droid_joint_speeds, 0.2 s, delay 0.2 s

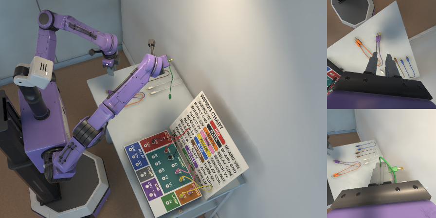R joints 151 2 38 51 21 -76 139, 599 23 405, 43 57 -70, 89 -15 42, 3. L joints 156 51 50 114 -15 -110 52, 408 220 181, 1 0 -100, 54 84 0, 25. Torso joints 554. Base. Camera 256 -811 1454, 22 49 -84, 95 -32 6

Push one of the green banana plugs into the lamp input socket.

[0.00, 0.00, 0.00, 0.00, 0.00, 0.00, 0.00, 1.00, 0.00, 0.00, 0.00, 0.00, 0.00, 0.00, 0.00, 0.73, 0.000, 0.000, 0.000, 0.00]
